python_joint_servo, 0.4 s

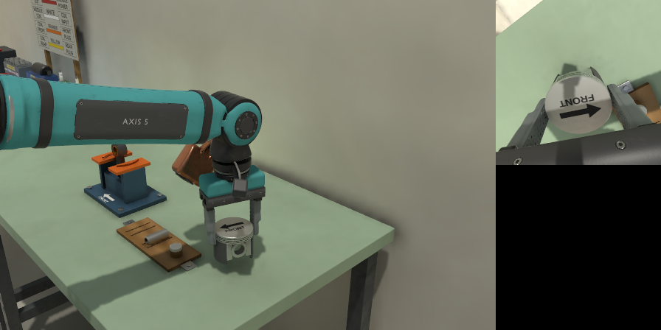R joints -20 1 102 0 77 -76, 624 209 77, 0 0 -100, -99 -10 0, 76. Camera 403 -574 571, 28 87 -40, 95 -31 -1
arm.servo_j([-0.356, 0.014, 1.786, -0.003, 1.339, -1.319])
arm.gripper.move(0.076)

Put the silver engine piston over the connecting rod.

arm.servo_j([-0.430, 0.002, 1.594, -0.002, 1.545, -1.188])
arm.gripper.move(0.066)
